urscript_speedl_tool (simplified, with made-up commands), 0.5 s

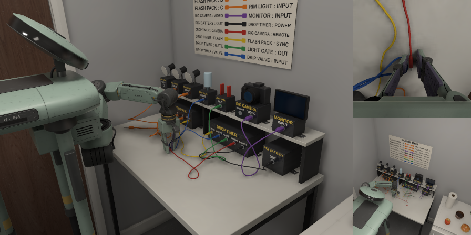R -66 609 1149, -4 100 7, -89 0 -45, 22. Base. Camera 630, -2 37 93, 100 6 0

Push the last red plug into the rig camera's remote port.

speedl(in_tool([0.000, -0.006, 0.000, 0.01, 0.00, 0.00]), a=5)
rq_move(254)
set_base([0.000, 0.000, 0.000])
